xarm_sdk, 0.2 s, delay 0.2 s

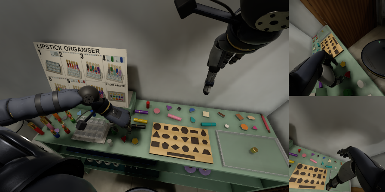R 441 -13 415, 0 0 -100, 100 0 0, 96, tips 15 -12 123, 21 106 124, 4 106 125, -13 107 122, -28 104 102. L 325 233 97, -1 0 -100, -21 98 0, 23, tips 15 -20 124, 15 -72 125, 6 -44 74, -10 -40 65, -21 -39 59. Base. Camera 121 33 641, 60 27 -75, 41 -91 0
right.set_servo_cartesian([440.8, -12.7, 415.0, -180.0, 0.0, 90.0])
right.set_gripper_position(850)
right.move_thumb(14.9, -12.0, 123.1)
right.move_index(21.1, 105.6, 124.2)
right.move_middle(3.9, 106.3, 125.3)
right.move_ring(-12.5, 106.7, 121.6)
right.move_little(-28.2, 104.4, 102.2)
left.set_servo_cartesian([325.5, 232.7, 97.1, -180.0, -0.5, -168.0])
left.set_gripper_position(200)
left.move_thumb(15.3, -20.4, 123.9)
left.move_index(15.5, -72.3, 124.8)
left.move_middle(6.3, -43.6, 73.6)
left.move_ring(-10.0, -40.0, 65.4)
left.move_little(-21.5, -39.2, 59.0)
base.move(0.0, 0.0, 0.0)

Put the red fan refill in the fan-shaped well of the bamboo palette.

left.set_servo_cartesian([326.4, 238.3, 46.6, -180.0, -0.3, -168.0])
left.set_gripper_position(235)
left.move_thumb(15.3, -18.0, 124.1)
left.move_index(15.5, -75.7, 125.0)
left.move_middle(6.2, -43.6, 74.6)
left.move_ring(-10.0, -40.1, 66.5)
left.move_little(-21.4, -39.4, 58.5)
